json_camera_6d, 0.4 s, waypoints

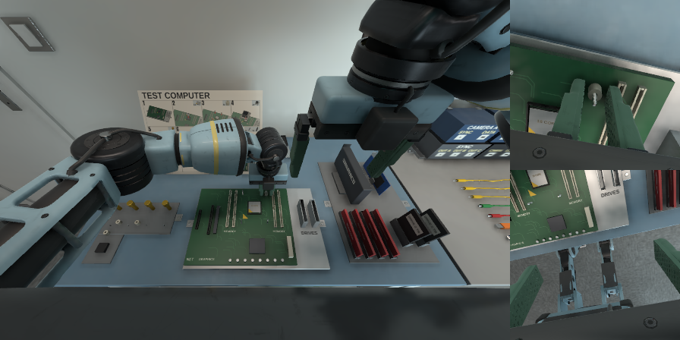R 120 -3 254, 0 64 77, 100 0 0, 110. L 39 74 581, 1 64 77, 100 -1 0, 22. Base. Head 0 50. Camera 526, 0 -64 -77
{"right": {"position": [0.120, -0.003, 0.254], "rotation": [0.001, -0.768, 0.640, 1.000, 0.001, 0.000], "gripper": 0.110}, "left": {"position": [0.039, 0.074, 0.581], "rotation": [-0.004, -0.768, 0.641, 1.000, -0.007, -0.001], "gripper": 0.022}, "base": [0.000, 0.000, 0.000], "head": [0.000, 0.874]}

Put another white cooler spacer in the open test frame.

{"right": {"position": [0.120, -0.003, 0.253], "rotation": [0.001, -0.768, 0.640, 1.000, 0.001, 0.000], "gripper": 0.110}, "left": {"position": [0.021, 0.052, 0.549], "rotation": [-0.005, -0.768, 0.640, 1.000, -0.007, -0.001], "gripper": 0.022}, "base": [0.000, 0.000, 0.000], "head": [0.002, 0.874]}
